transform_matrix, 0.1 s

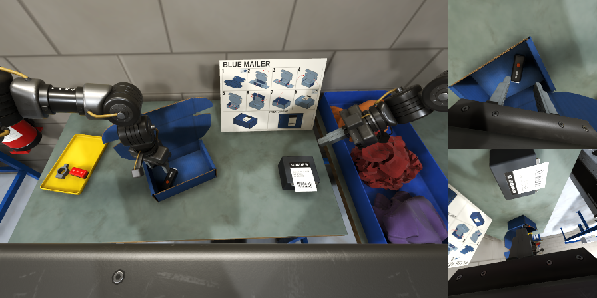R 462 -301 238, -4 71 -71, -100 -6 1, 0. L 436 224 121, 1 0 -100, 30 95 0, 49. Base. Head 0 58. Camera 120 -1 745, 53 0 -85, 0 -100 0
right matrix: 0.036 -0.998 -0.043 0.462 -0.706 -0.056 0.706 -0.301 -0.707 0.005 -0.707 0.238; gripper: 0.000
left matrix: -0.952 0.305 0.009 0.436 0.305 0.952 -0.004 0.224 -0.010 -0.001 -1.000 0.121; gripper: 0.049
base: 0.000 0.000 0.000
head: 0.001 1.013

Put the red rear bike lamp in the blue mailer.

right matrix: 0.036 -0.998 -0.042 0.461 -0.707 -0.056 0.705 -0.301 -0.706 0.005 -0.708 0.238
left matrix: -0.893 0.449 0.003 0.406 0.449 0.893 -0.004 0.287 -0.005 -0.002 -1.000 0.129; gripper: 0.053
